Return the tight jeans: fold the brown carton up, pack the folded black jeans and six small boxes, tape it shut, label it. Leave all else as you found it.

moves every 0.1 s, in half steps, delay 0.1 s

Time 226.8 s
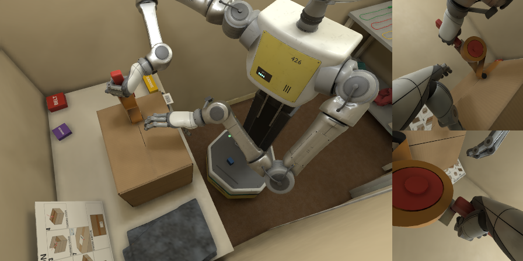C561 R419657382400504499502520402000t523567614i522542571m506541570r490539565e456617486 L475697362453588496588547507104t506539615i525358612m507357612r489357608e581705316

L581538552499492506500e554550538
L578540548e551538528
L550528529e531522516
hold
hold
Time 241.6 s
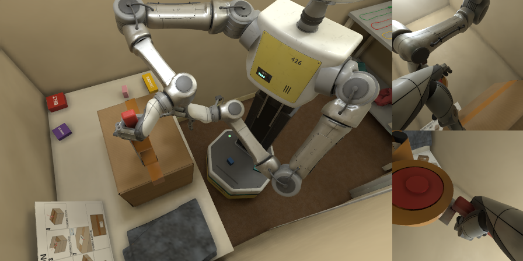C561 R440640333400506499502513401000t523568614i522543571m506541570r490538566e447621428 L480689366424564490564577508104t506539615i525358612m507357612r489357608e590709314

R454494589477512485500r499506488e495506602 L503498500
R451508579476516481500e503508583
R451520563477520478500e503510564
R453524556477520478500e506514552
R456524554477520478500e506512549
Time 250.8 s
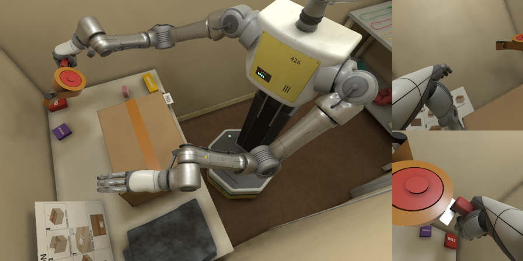C561 R365683424475597495406474479000t523568614i522543571m506541570r490538565e465682480 L442691308438577517578557524104t506539615i525358612m507357612r489357608e569704330

L506498501500498500500e492496512
hold
hold
hold
R504496499 L504496499 B500500499
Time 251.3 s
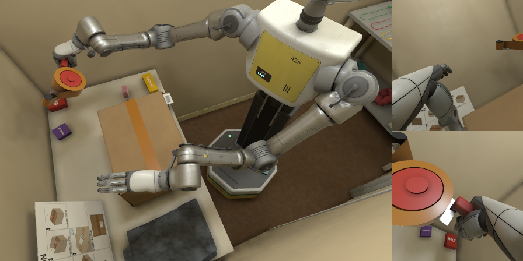C561 R366683424475597495406474479000t523568614i522543571m506541570r490538565e465682480 L442691308438577516578557525104t506539615i525358612m507357612r489357608e567704335

R506494492497498500500r499505487 L508496494500498500500 B500499497
R507494484 L514498489 B500499496
R508494478497498500500 L519498485500498500500 B501498494
R510494471497496500500 L522498480500496500500 B501498492
R508494465497496500500 L524498475500496500500 B501497490
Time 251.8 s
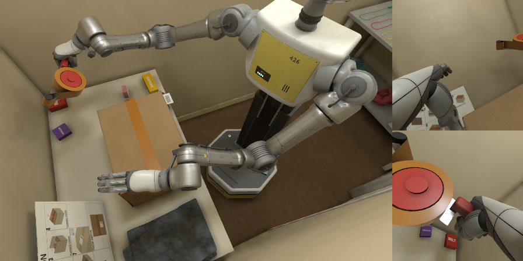C561 R366683424474597494406474479000t523568614i522543571m506541570r490538565e464682480 L442691308438577516578557525104t506539615i525358612m507357612r489357608e567705335

R510494461496496498500 L530496473498496501500 B501497488
R512494454496494498500 L534496469498494501500 B502496486
R512494449499492498500 L536498465500494500500 B502496485
R513494443499492498500 L538498461500494500500 B502495484
R515494439497494500500 L541498459500494500500 B502495482
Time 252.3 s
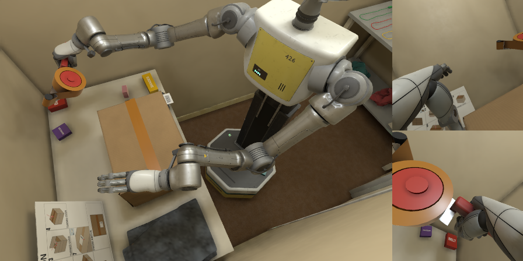C561 R366683424475597495406474478000t523568614i522543571m506541570r490538565e463682481 L442691308438577516578558525104t506539615i525358612m507357612r489357608e565707335

R517494435497494500500 L546498458500492500500 B502494481
R517494432497492500500 L547496454500492500500 B502494480
R517494429496490498500 L551496451500492500500 B502494478
R518494424496490498500 L552498450500492500500 B502494477
R517492422497490500500 L552498447500490500500 B503493477
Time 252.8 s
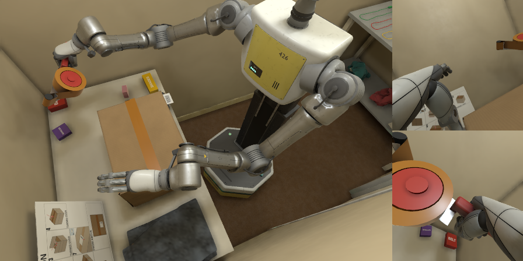C561 R366683424475597495406475479000t523568614i522543571m506541570r490538565e462683483 L442691308438577516578558525104t506539615i525358612m507357612r489357608e563711334

R517494419497490500500 L555498445500490500500e524510485 B503493477
R517494419497490500500 L554498446500492500500e524510485 B503493476
R520494417496490498500 L555500445502490499500e528510480 B502493475
R521492418496490498500 L555498445500490500500e529508479 B502493475
R520494417497490500500r499506488 L557496443500490500500e529508479 B503493475
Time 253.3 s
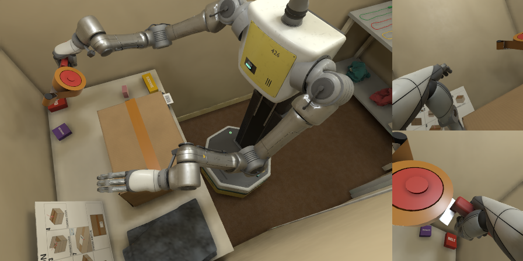C561 R366683424475597495406475479000t523568614i522543571m506541570r490538565e460684484 L442691308438577516578557525104t506539615i525358612m507357612r489357608e560715335

R518494418497490500500 L555498445500492500500e529508479 B503493476
R516496418497490500500 L553500444500492500500 B502493476
R517494419497492500500 L553498444500490500500 B502493477
R518492424497492500500i501505485 L554496449500490500500 B503494477
R518494424496490498500 L552498450500492500500 B503494477
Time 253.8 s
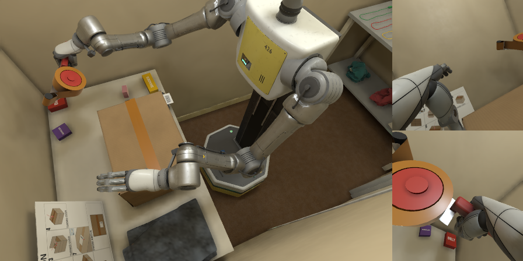C561 R366683425475597495406474479000t523568614i522543571m506541570r490538565e459684485 L442691309438577516578558525104t506539615i525358612m507357612r489357608e558718335

R515494426496490498500 L549498450500492500500 B502494478
R516494431497492500500m499510498 L546500452500492500500 B502494480
R515494436497492500500 L544496456500492500500 B502494481
R513494440497494500500i500506485 L541498459500494500500 B502495482
R513494443497494500500 L537498463500494500500 B502495483
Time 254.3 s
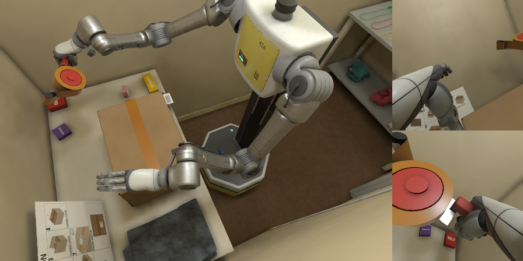C561 R366683426475597495406474479000t523568614i522543571m506541571r490538565e459684486 L442691309438577516578558525104t506539615i525358612m507357612r489357608e557720334

R512494449497494500500e493492472 L533498465500494500500 B502496485
R512494454497494500500m500510497 L532498469500494500500 B501496487
R511494463497496500500 L527498473500496500500 B501497488
R510494468496496498500 L525498477500496500500 B501497490
R507494474496496498500 L520498481 B501498492
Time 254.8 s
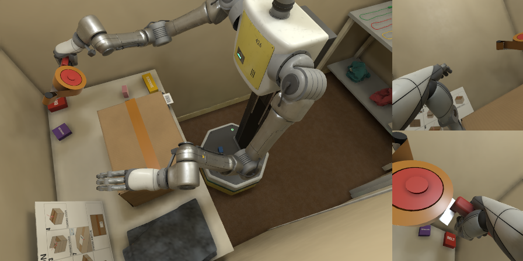C561 R366683426475597495406474480000t523568614i522543571m506541571r490538565e459683488 L441691309438577516578558524104t506539615i525358612m507357612r489357608e556720334

R505496478 L516498485500498500500e500500497 B501498494
R506496485497498500500i499506485 L511498491 B501499495
L507498497
R504494499
hold
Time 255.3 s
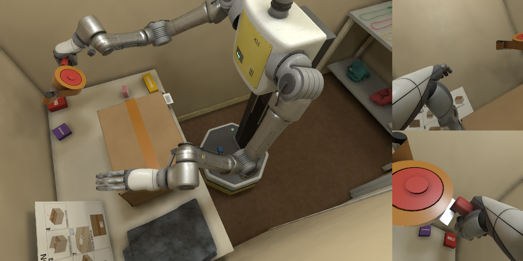C561 R366683426475597494406474479000t523568614i522543571m506541571r490538565e459683488 L441691309438577517578558524104t506539615i525358612m507357612r489357608e555721334

hold
hold
Rm499510497
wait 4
Re495502494 L503496500e491506495
Re492506494 Le487510493
